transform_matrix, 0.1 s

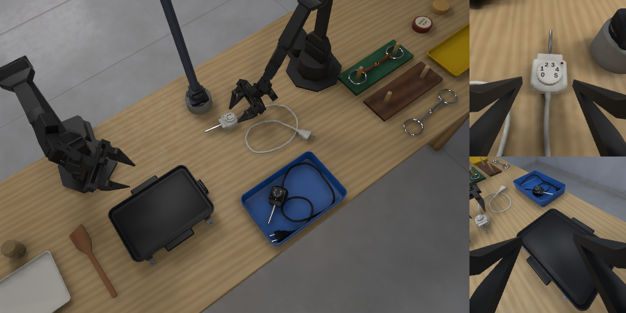R 297 -311 230, 41 67 -62, 85 -52 0, 66. L 134 99 44, 4 -69 -72, -100 -3 -2, 66. Camera 869 -151 1232, -43 13 -89, 42 91 -7
right matrix: 0.326 0.852 0.410 0.297 0.526 -0.524 0.671 -0.311 0.786 -0.003 -0.618 0.230; gripper: 0.066
left matrix: 0.005 -0.999 0.038 0.134 -0.722 -0.030 -0.691 0.099 0.692 -0.024 -0.721 0.044; gripper: 0.066

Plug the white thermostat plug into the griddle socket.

right matrix: 0.327 0.851 0.410 0.296 0.524 -0.524 0.671 -0.311 0.786 -0.005 -0.618 0.230
left matrix: 0.013 -1.000 0.029 0.132 -0.723 -0.029 -0.690 0.085 0.691 -0.012 -0.723 0.032
